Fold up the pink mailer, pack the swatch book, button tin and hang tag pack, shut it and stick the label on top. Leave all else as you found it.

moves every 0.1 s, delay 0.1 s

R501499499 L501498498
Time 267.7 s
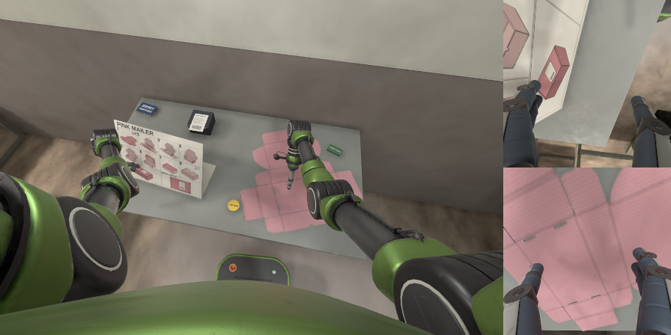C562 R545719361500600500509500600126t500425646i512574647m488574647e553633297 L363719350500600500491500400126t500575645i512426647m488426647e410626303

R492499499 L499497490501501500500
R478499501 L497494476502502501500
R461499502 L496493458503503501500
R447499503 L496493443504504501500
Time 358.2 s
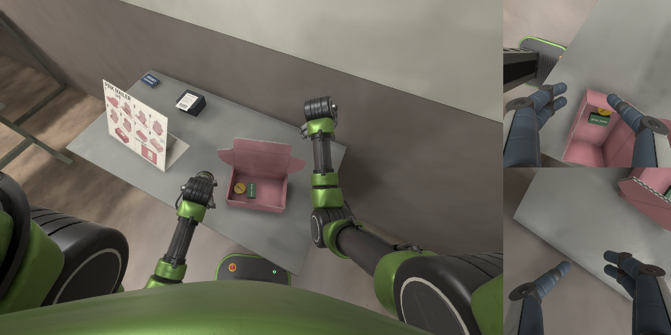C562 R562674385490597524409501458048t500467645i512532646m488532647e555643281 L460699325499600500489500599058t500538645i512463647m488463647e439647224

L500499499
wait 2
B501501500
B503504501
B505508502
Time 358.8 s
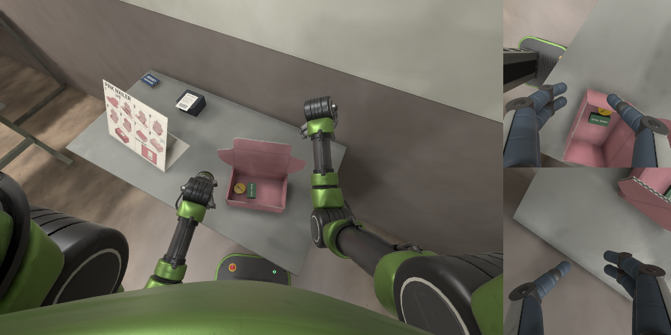C562 R562674385490597524409501458048t500467645i512532646m488532647e555643281 L460699325499600500489500599058t500538645i512463647m488463647e439647224

B508512503
B511516504
B515520506
B517523507
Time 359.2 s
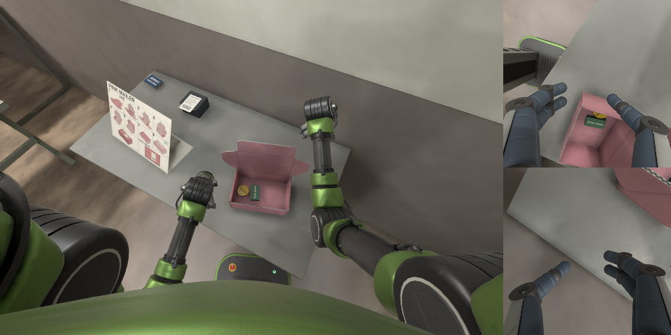C562 R561674386489597524409500458048t500467645i512532646m488532647e554643282 L460699325499600500489500599058t500538645i512463647m488463647e439647224

B520527507
B522531508
B524535509
B526538510
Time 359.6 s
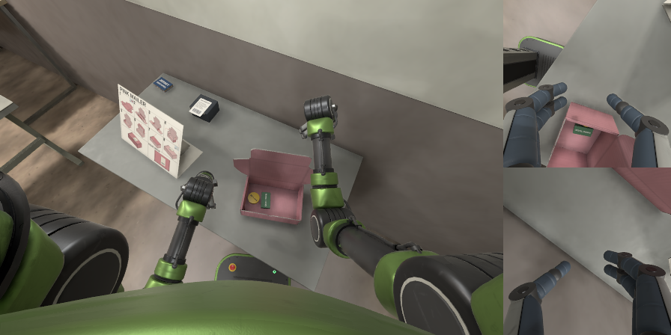C562 R561674385490597524409500458048t500467645i512532646m488532647e554643282 L460699325499600500489500599058t500538645i512463647m488463647e439647224

B529541511
B531544512
B533546513
B534549513
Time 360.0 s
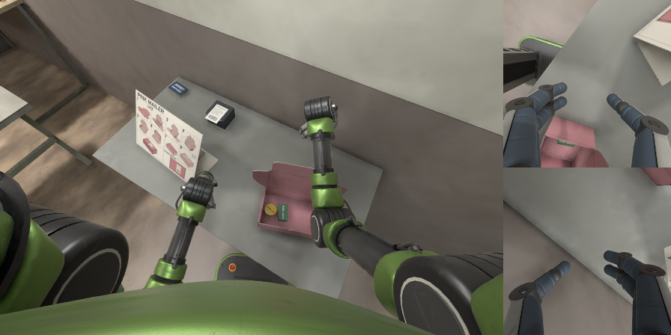C562 R561674385490597524409500458048t500467645i512532646m488532647e555643282 L460699325499600500489500599058t500538645i512463647m488463647e439647224

B536551513
B538554514
B539556515
B540557515
